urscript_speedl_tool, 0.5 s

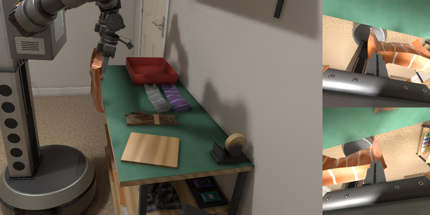R -214 392 1114, -21 98 -5, 25 0 -97, 3. L -271 363 1340, -20 98 -6, 25 0 -97, 3. Base. Camera 608, 4 44 90, 100 -8 0

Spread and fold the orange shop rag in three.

speedl(in_tool([0.000, 0.000, 0.000, 0.00, 0.00, 0.00]), a=5) # right
rq_move(255) # right
speedl(in_tool([0.000, 0.000, 0.000, 0.00, 0.00, 0.00]), a=5) # left
rq_move(255) # left
set_base([0.000, 0.000, 0.000])
